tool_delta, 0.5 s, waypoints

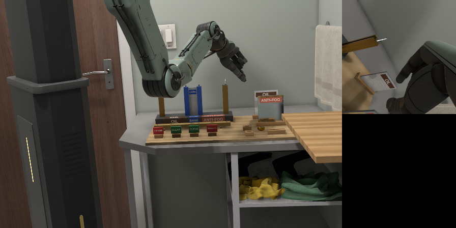R 269 232 1591, 59 81 0, 16 -11 98, 20, tips 19 29 149, 20 84 150, 8 53 90, -13 48 79. Base. Camera 444, -2 23 97, 100 7 0

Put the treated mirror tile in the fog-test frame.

R458478583500493499499t500501500m500500500r500501500 B500500500
